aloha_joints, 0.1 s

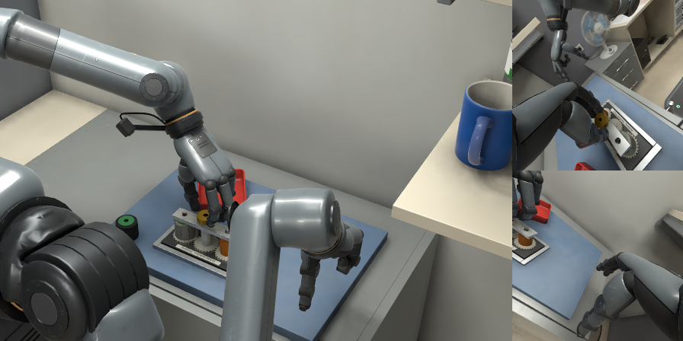R joints -13 31 6 141 25 -89 21, 435 -336 121, 0 0 -100, 100 -6 0, 96, tips 17 -13 122, 29 106 123, 6 107 125, -13 40 67. L joints 90 38 -89 95 122 -46 -48, 498 -93 108, 1 0 -100, 30 96 0, 31, tips 17 -23 123, 26 -71 125, 6 -70 125, -13 -40 67. Torso joints 634. Camera -315 -601 885, 72 37 -59, 46 -89 1
[1.568, 0.656, -1.551, 1.650, 2.129, -0.799, -0.837, 0.32, 0.017, -0.023, 0.123, 0.026, -0.071, 0.125, 0.006, -0.070, 0.125, -0.013, -0.040, 0.067, -0.225, 0.548, 0.110, 2.466, 0.440, -1.554, 0.359, 1.00, 0.017, -0.013, 0.122, 0.029, 0.106, 0.123, 0.006, 0.107, 0.125, -0.013, 0.040, 0.067, 0.634]

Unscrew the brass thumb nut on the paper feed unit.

[1.503, 0.475, -1.415, 1.360, 2.214, -1.216, -1.341, 0.32, 0.017, -0.023, 0.123, 0.025, -0.071, 0.125, 0.006, -0.070, 0.125, -0.013, -0.040, 0.067, -0.229, 0.547, 0.112, 2.464, 0.441, -1.549, 0.355, 1.00, 0.017, -0.013, 0.122, 0.029, 0.106, 0.124, 0.006, 0.107, 0.125, -0.013, 0.040, 0.067, 0.636]
